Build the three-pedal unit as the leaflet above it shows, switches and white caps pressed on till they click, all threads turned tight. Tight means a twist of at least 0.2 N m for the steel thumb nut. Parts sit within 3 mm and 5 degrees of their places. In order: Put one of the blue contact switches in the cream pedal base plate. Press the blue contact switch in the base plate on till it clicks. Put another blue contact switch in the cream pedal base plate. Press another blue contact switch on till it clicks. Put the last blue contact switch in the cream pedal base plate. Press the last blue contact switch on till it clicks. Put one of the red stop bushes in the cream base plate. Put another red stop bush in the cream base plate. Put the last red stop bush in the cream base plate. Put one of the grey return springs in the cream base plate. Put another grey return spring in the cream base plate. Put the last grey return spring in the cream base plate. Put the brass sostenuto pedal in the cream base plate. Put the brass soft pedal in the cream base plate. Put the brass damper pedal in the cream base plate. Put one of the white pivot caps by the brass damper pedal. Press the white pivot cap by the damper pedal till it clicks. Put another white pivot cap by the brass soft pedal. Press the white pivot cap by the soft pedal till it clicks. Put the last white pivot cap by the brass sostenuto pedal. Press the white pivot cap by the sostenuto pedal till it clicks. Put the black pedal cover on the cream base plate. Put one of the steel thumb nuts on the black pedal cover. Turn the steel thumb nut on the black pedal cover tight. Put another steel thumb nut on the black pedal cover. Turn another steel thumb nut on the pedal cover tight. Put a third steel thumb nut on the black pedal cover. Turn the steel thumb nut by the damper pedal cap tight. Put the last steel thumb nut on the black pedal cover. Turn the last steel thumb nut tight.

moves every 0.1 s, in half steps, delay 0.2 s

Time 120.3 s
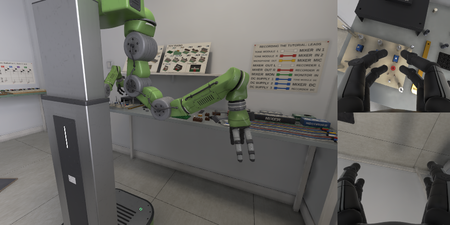C514 R570569383518598491523505597126t518426647i518574647m482574647r482426647e496541421 L395551628511582557598500481024t518520646i518480647m482480646r482520647e383534524

B511500500
B524499500
L501504504 B537498500
B546498500
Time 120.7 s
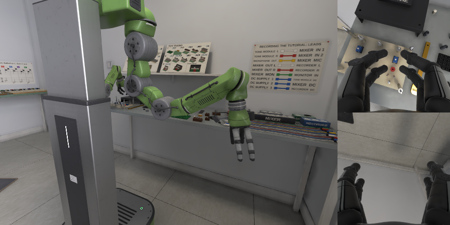C514 R570569385518598491523505597126t518426647i518574647m482574647r482426647e497541423 L396550630511581557598500481024t518520646i518480647m482480646r482520647e384534526

B551498500
B552498500
B548498500
B540498500
